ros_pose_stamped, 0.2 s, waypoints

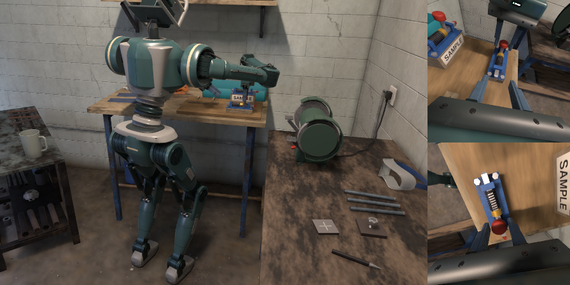R 492 -244 923, 1 2 -100, 96 27 2, 38. L 438 -102 939, 28 -76 -59, -93 -36 1, 44. Base. Camera -1097 -914 1424, 80 43 -41, 49 -87 2
right_pose: {position: {x: 0.4921, y: -0.2437, z: 0.9229}, orientation: {x: 0.605, y: 0.796, z: 0.011, w: 0.000}}
right_gripper: {position: 0.0383}
left_pose: {position: {x: 0.4379, y: -0.1021, z: 0.9386}, orientation: {x: 0.735, y: -0.505, z: 0.370, w: 0.260}}
left_gripper: {position: 0.0445}
base: {forward: 0.0000, left: 0.0000, turn_left: 0.000}

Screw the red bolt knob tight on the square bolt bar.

right_pose: {position: {x: 0.4924, y: -0.2436, z: 0.9230}, orientation: {x: 0.430, y: 0.903, z: 0.011, w: -0.002}}
right_gripper: {position: 0.0233}
left_pose: {position: {x: 0.4379, y: -0.1021, z: 0.9387}, orientation: {x: 0.735, y: -0.505, z: 0.370, w: 0.260}}
base: {forward: -0.0001, left: 0.0001, turn_left: 0.000}
